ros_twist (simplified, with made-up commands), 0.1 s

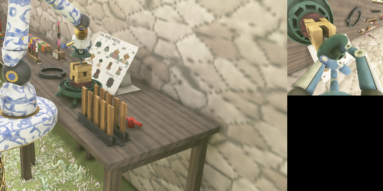R 452 211 262, 30 59 -75, 35 66 67, 34, tips 0 29 102, 22 9 148, -21 7 146. Base. Camera -350 -1331 764, 58 72 -39, 80 -60 8

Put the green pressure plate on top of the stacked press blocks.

twist: {linear: {x: 0.004, y: -0.001, z: -0.043}, angular: {x: 0.00, y: 0.00, z: 0.00}}
gripper: {position: 0.020}
thumb: {thumb_x: 0.000, thumb_y: 0.000, thumb_z: 0.000}
index: {index_x: 0.000, index_y: 0.000, index_z: 0.000}
middle: {middle_x: 0.000, middle_y: 0.000, middle_z: 0.000}
cmd_vel: {linear: {x: 0.000, y: 0.000}, angular: {z: 0.00}}
